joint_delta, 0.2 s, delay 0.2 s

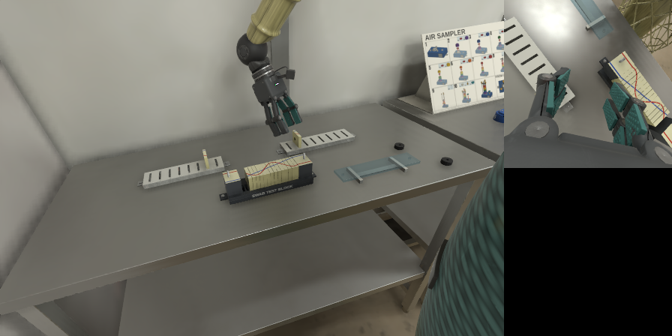R joints 143 14 2 105 -16 -68 3, 622 -316 123, -47 -1 -88, -5 100 1, 66. Torso joints 605. Base. Camera 232 259 457, 57 -59 -57, -76 -64 -10

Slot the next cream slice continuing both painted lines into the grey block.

R514515508545255547244501
